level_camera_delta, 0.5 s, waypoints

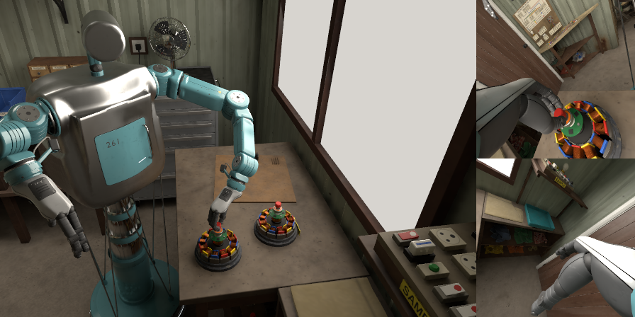R -344 523 513, 0 100 0, 79 0 -62, 96, tips 15 -12 123, 21 106 124, 4 106 125. L -48 816 864, -8 100 -3, 54 7 84, 13, tips 15 -34 124, 24 -61 125, 6 -61 125. Base. Camera 960, 1 54 84, 100 -2 0

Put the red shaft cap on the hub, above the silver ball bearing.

R500500500 L501501501500500500504t500503500i500499500m500499500 B500500500
